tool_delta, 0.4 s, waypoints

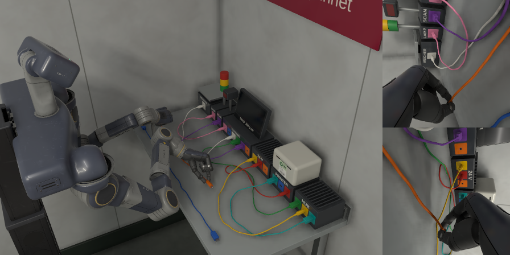R 10 1046 1154, 33 71 -62, 89 -2 46, 0, tips 15 37 124, 16 55 126, 6 44 69, -10 41 61, -21 40 55. L -187 1029 1523, -29 71 64, -91 0 -41, 0, tips 15 -37 124, 16 -55 126, 7 -44 68, -10 -41 61, -21 -40 55. Base. Camera 1091, -3 57 82, 100 5 0

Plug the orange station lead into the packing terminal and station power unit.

R477526485467500466501t501505499i501495498m500500500r500500500l500500500 L558456435535500534500t501494498i501506498m500500500r500500500l500501500 B500500500
